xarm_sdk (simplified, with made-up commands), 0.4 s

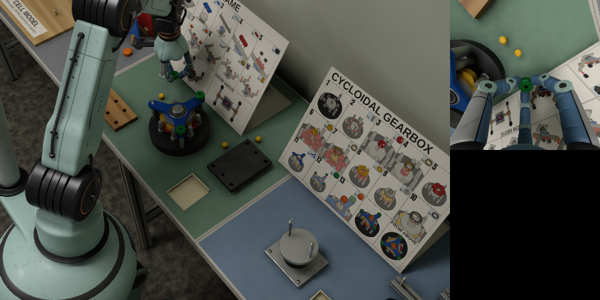R 423 268 83, 0 0 -100, 92 39 0, 19, tips 0 -16 146, 17 10 146, -15 9 146. Base. Camera -164 -708 1265, 37 46 -81, 78 -62 0
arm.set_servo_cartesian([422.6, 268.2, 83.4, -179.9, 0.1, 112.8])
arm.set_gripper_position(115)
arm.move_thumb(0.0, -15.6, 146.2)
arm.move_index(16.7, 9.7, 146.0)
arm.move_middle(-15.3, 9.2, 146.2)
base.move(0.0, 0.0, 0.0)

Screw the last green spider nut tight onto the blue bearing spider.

arm.set_servo_cartesian([397.5, 254.7, 104.4, -179.7, -0.4, 155.9])
arm.set_gripper_position(28)
arm.move_thumb(0.0, -5.8, 141.7)
arm.move_index(3.2, 2.1, 138.8)
arm.move_middle(-2.4, 2.1, 139.7)
base.move(-0.1, -0.1, 0.0)
